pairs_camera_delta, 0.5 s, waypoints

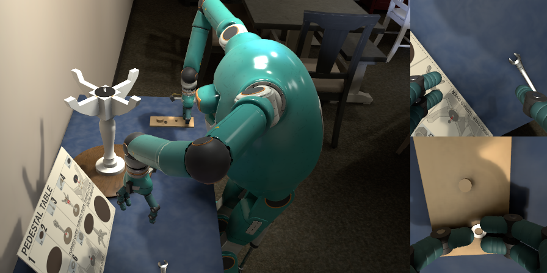R -84 -72 1961, -7 82 57, -6 -57 82, 6, tips 0 -13 129, 12 10 130, -12 9 130. L -192 217 1231, -7 82 56, 83 36 -42, 82, tips 0 50 145, 12 -49 147, -12 -49 147. Base. Camera 1059, 7 -82 -56

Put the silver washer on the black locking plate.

R: position x=+1 y=-7 z=-5 rotation rx=-0.6 ry=-0.1 rz=+0.2 grip=-6 thumb thumb_x=+0 thumb_y=+2 thumb_z=-1 index index_x=+0 index_y=-2 index_z=-1 middle middle_x=+0 middle_y=-2 middle_z=-1 | L: position x=+0 y=+0 z=+0 thumb thumb_x=+0 thumb_y=+0 thumb_z=+0 index index_x=+0 index_y=+0 index_z=+0 middle middle_x=+0 middle_y=+0 middle_z=+0 | base forward=-1 left=+0 turn_left=+0.0
